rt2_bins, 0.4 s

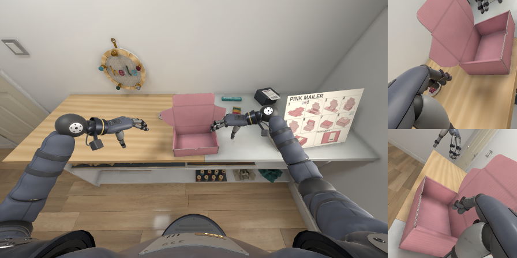R 531 -144 115, 1 37 -93, 16 92 37, 96, tips 15 -12 123, 24 106 124, 6 106 125, -10 40 67, -21 39 59. L 474 264 162, 13 -12 -98, -69 70 -17, 96, tips 15 13 122, 21 -107 124, 4 -107 125, -12 -107 121, -28 -105 102. Base. Head 0 50. Camera 127 0 631, 64 0 -77, 0 -100 0

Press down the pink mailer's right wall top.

0 123 140 121 82 127 134 0 128 128 128 128 128 128 128 128 128 128 128 128 128 128 128 128 128 128 128 128 128 0 128 128 128 128 128 128 128 128 128 128 128 128 128 128 128 128 128 128 128 128
